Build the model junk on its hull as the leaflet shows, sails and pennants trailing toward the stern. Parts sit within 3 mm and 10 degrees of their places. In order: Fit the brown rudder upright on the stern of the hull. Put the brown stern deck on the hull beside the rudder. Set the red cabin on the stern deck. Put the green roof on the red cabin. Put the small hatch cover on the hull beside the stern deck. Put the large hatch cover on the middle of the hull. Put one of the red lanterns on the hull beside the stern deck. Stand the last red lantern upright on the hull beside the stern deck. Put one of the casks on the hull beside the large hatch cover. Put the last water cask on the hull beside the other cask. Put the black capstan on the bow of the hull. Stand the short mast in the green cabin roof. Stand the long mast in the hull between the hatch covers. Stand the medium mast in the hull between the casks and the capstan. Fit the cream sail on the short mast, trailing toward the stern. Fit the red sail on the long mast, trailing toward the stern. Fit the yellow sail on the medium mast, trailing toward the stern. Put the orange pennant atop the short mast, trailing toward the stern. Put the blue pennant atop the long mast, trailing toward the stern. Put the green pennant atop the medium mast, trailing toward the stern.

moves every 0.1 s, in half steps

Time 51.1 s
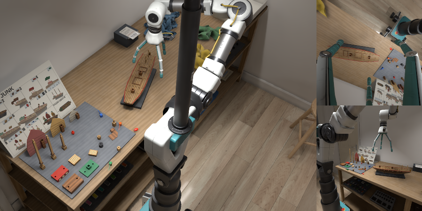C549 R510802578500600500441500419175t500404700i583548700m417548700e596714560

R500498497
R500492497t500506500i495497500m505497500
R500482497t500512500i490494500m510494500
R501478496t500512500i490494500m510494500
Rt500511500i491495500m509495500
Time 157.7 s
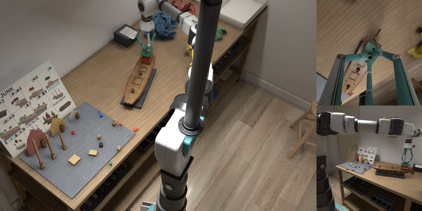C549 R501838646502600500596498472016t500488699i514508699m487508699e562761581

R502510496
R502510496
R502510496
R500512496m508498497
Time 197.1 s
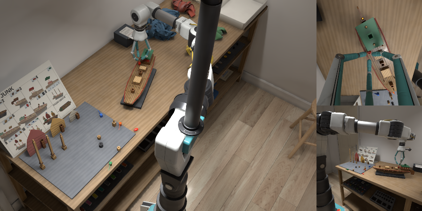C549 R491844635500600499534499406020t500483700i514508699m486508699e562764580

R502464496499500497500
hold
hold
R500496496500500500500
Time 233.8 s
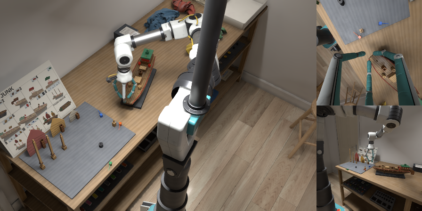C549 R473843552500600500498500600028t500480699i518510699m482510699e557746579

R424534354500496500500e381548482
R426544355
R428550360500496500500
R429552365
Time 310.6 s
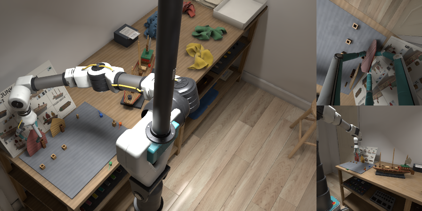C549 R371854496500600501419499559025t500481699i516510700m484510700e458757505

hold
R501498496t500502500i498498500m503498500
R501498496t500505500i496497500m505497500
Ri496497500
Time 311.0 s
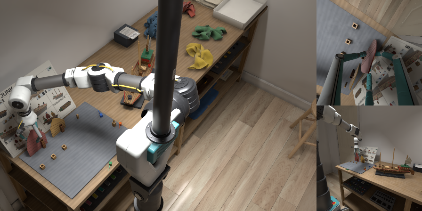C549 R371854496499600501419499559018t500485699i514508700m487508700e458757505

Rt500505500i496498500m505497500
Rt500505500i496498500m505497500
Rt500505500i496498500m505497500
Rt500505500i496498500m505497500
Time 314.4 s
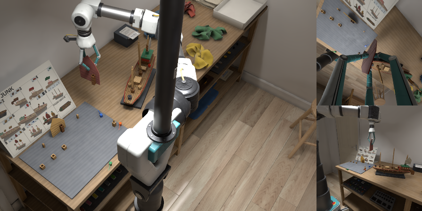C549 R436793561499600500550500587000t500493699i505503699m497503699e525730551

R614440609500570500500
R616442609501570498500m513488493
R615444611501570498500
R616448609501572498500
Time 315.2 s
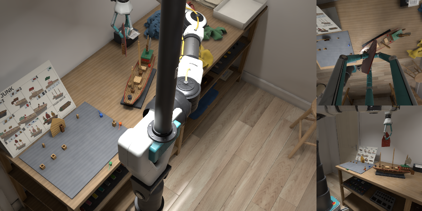C549 R473777597499600500597501525000t500493699i505503699m496503699e548723550

R606454600503566499500
R597458591503562499500
R586468579503556499500
R562496554503540499500
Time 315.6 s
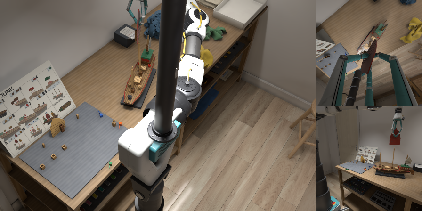C549 R491770615500600500599500487000t500493699i505503699m496503699e548720550

R536522531
R517528512
hold
hold
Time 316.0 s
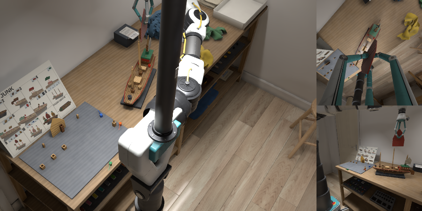C549 R497773621500600500597500474000t500493699i505503699m496503699e549721550

hold
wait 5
R500496494
hold
hold
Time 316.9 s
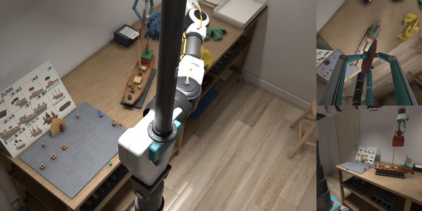C549 R497773621500600501597500474000t500493699i505503699m496503699e549721550

R500496494
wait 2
R497496495498500499500
R493498496
R489498496497500497500t500511496m513487493
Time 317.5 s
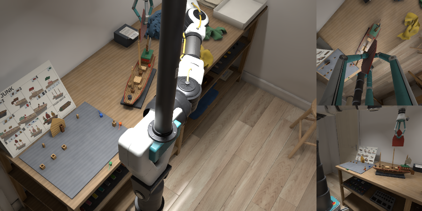C549 R497773621500600500597499474000t500493699i505503699m496503699e548721550

R486500498
R484500497497502495500
R486500498
R484500497497502495500
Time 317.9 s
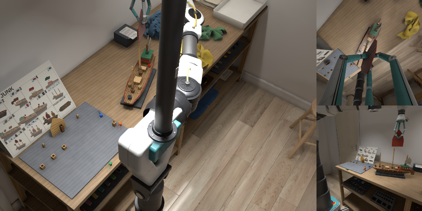C549 R494774622503600498596497474000t500492699i505503699m496503699e543720550

hold
hold
hold
hold
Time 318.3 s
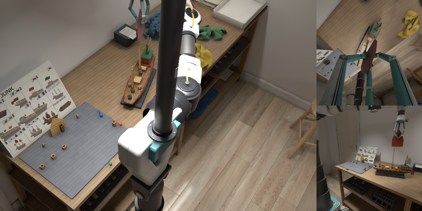C549 R493774622504600497596495473000t500492699i505503699m496503699e541720550

R502502494
R502506494
R502510494
R502510494
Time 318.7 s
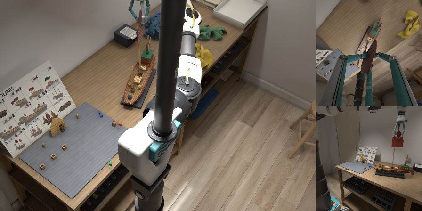C549 R494775622504600497596495473000t500492699i505503699m496503699e541720551

R502510494
R502512494
R500512494
R500512494
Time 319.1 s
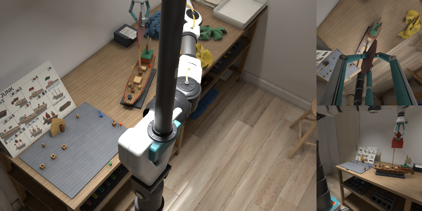C549 R494778621504600497596495473000t500492699i505503699m496503699e542721551

R500510494
R502510494
R502510494
R502512494
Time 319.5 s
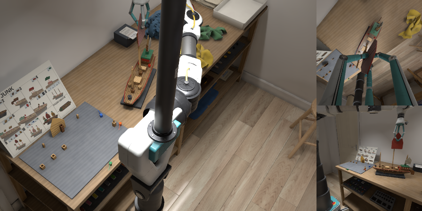C549 R494780621504600497596495473000t500492699i505503699m496503699e543722551

R502510494
hold
hold
hold
R501500496
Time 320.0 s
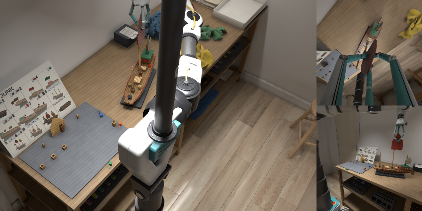C549 R494782621504600497596495473000t500492699i505503699m496503699e543723550

R501518496
R502540494
R504562495
R506576494499500502500
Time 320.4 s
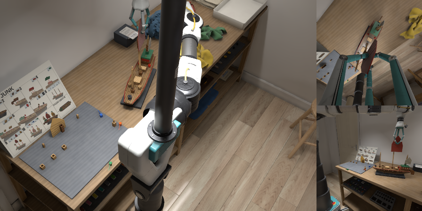C549 R494789621504600497596495473000t500492699i505503699m496503699e544726550

R506580494
R506582494
R504582493
R504582493
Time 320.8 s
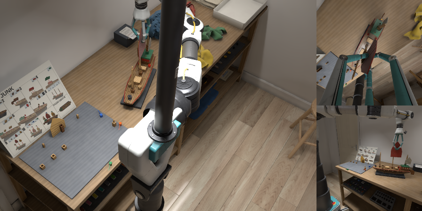C549 R495804621504600497596496473000t500492699i505503699m496503699e546731550

R504582493
R506582496
R506574496
R504564495
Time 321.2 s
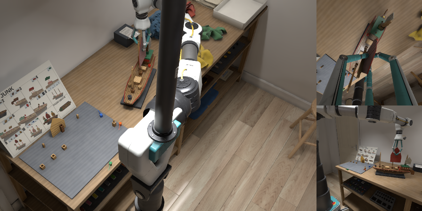C549 R496816621504600497596496473000t500492699i505503699m496502699e546737550

R502548492
R502534494502500501500
R502518494
hold
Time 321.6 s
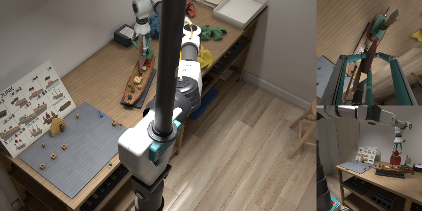C549 R496824621503600497596496473000t500492699i505503699m496502699e545739549

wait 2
Rt500508498i490494496m510490495
Rt500503499i497498498m504497498
Rt500499500i501500500m499500500
Ri501501500m499501500
Rt500499500i501501500m498501500
Rt500498500i502501500m498501500
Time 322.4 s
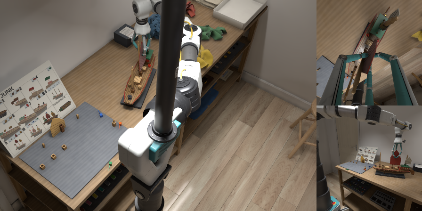C549 R496824621503600497596496473004t500490700i507504699m495504699e546740549

Rt500495500i505503500m493503500
Rt500492499i508504500m491505500
Rt500494499
Ri504502500m496502500
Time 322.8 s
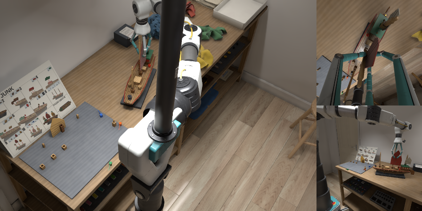C549 R496824621503600497596496473022t500482699i515508699m485509699e546740549

hold
hold
R501470496
R501442496
R501410496
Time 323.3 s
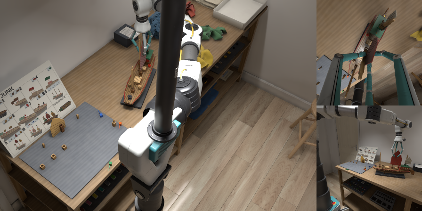C549 R496821621503600497596496473023t500482699i515509699m485509699e546738549

R500394494
R502384494
R500382494
R498380493
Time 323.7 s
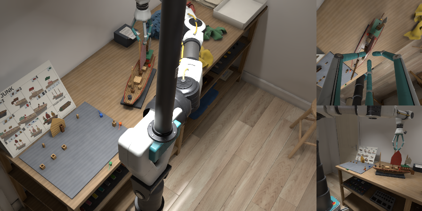C549 R496800621503600498596496473023t500482699i515509699m485509699e548732550

R488386486500502500500
R464412461500512500500
R435446435500524500500t500499500i501501500m499501500e493484502
R410484409500534500500e491498501
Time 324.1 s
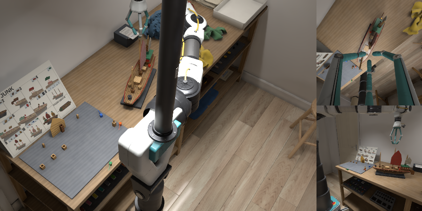C549 R489787614503600498594497465024t500481699i516509699m484509700e548727550

R391514395502540501500
R384532386502544501500
R381538381500544500500
R381540381500546500500
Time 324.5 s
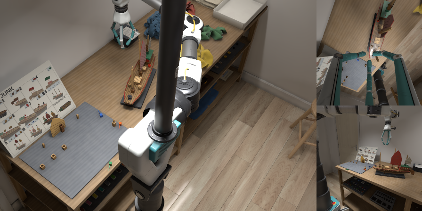C549 R470792596502600498582497443025t500481699i516510699m484510700e545729550

R381540381499544502500
R382544384501544503500
R382546384501544503500
R382550384502546501500
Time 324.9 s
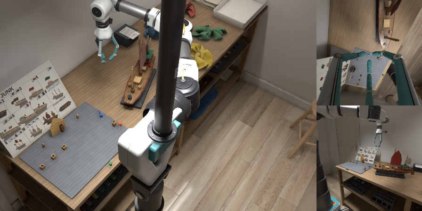C549 R449800577501600499565498424025t500481699i516510699m484510700e535733551

R384552384500546500500e416528493
R384556386499546502500e411528490
R386558387501546503500
R387562387501544503500
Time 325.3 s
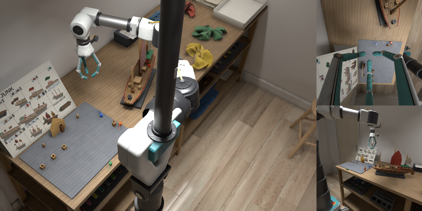C549 R432809560501600499545499411025t500481699i516510699m484510700e519738549

R387564389501544503500
R387566389501544503500
R389566390501544503500
R392564393501544503500
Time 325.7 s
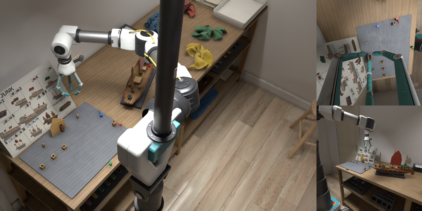C549 R410822540500600500518499402025t500481699i516510699m484510700e501744543

R396562399501542503500
R403560405501542503500
R413556413501538503500
R437556435501528503500
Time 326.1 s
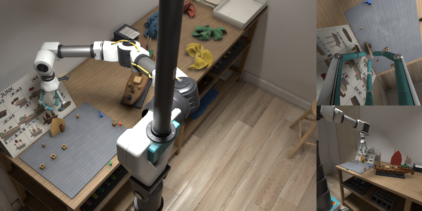C549 R393832525500600500494500400025t500481699i516510699m484510700e484750534

R461554458
R483538480
hold
hold
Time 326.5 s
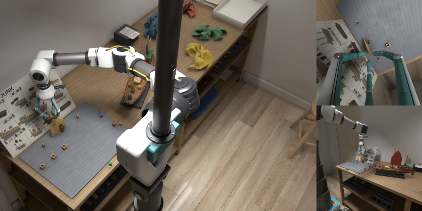C549 R390839521499600500490500401025t500481699i516510699m484510700e479754529

hold
hold
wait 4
R500498500
hold
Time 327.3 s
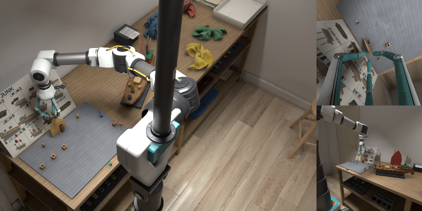C549 R390839521499600500490500401025t500481699i516510699m484510700e479754529

hold
hold
R501516498
R503536499501500498500
R503552499
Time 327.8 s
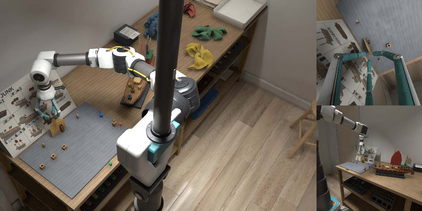C549 R390840522499600500490500401025t500481699i516510699m484510700e479755528

R501556498
R501556498
R501556496500500500500
R501552496
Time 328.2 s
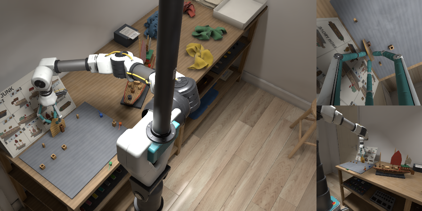C549 R390850522500600500490500401025t500481699i516510699m484510700e477759526

R501546498
R501530498
hold
hold
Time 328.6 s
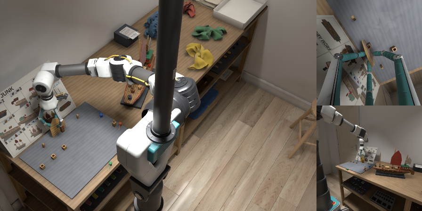C549 R390857522500600500490500401025t500481699i516510699m484510700e477762524

Rt500502500i498499500m502498500
Rt500504500i496497500m504497500
R501498496m504497500
Rt500504500i496498500m504498500
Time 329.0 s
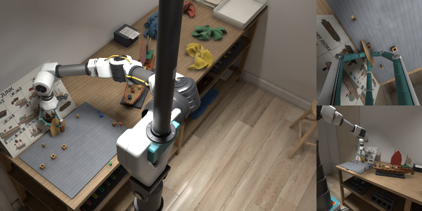C549 R390858522500600500490500401017t500484699i513507699m487507700e477762524

Rt500504500i496498500m504498500
Rt500504500i496498500m504498500
Rt500504500i496498500m504497500
Rt500504500i496498500m504497500
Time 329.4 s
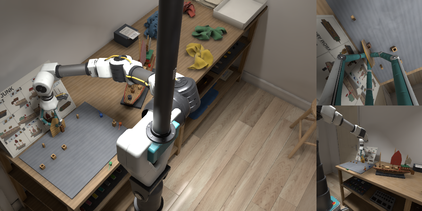C549 R390858522500600500490500401007t500489699i508505699m492505700e477762524

Rt500504500i496498500m505498500
Rt500504501i500499500m505498500
Rt500501499i496497498m504499498
Rt500503498i491495496m507497496
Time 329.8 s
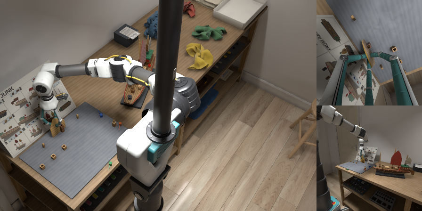C549 R390858522500600500490500401002t500493700i508505700m495502700e477762524

Ri492495497
hold
hold
R501470498t500507497i488494495m511495496
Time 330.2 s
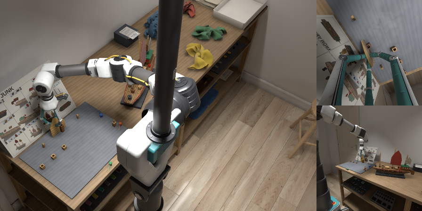C549 R390858522500600500490500401001t500493699i507504699m495502699e477762524

R503444499t500509497i486493494m513494495
R508416502500496500500i485492494
R516408508500488500500
R532416519500468500500t500508497i486492494
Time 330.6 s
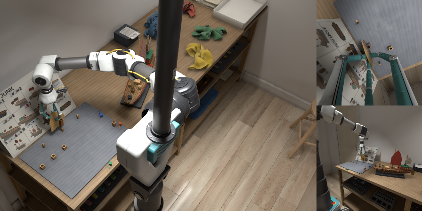C549 R391847523500600500492500400000t500494698i507503699m496501699e479758528

R548432528500448500500m513494494
R560442534500434500500
R565444538499430497500
R567444539499428497500
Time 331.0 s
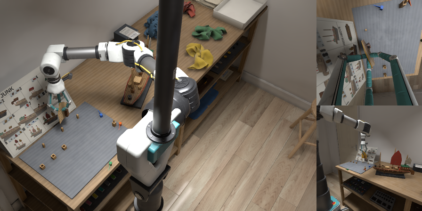C549 R401835529500600500531500405000t500494698i507503699m496501699e489752536

R569446539501426498500
R569446541500426500500
R570446542500426500500
R570446542499426497500
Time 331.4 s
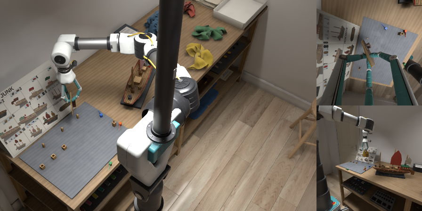C549 R413826537499600500568500427000t500494698i507503699m496501699e501747543

R569446539501426498500
R567446541500426500500
R569448539500426500500
R569448541500426500500
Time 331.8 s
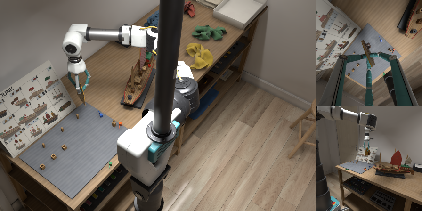C549 R423819543499600500590501457000t500494698i507503699m496501699e512742547

R569448541501426498500
R569450539501428498500
R569452539501428498500
R570454542500426500500
